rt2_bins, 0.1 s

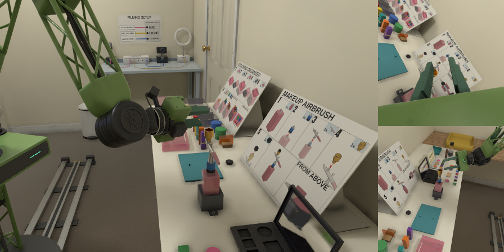R 872 34 260, 54 83 -15, 48 -16 86, 34. Base. Camera 1017 -664 515, -24 90 -37, 97 25 0

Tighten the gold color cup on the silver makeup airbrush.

0 129 128 127 103 109 151 172 128 128 128
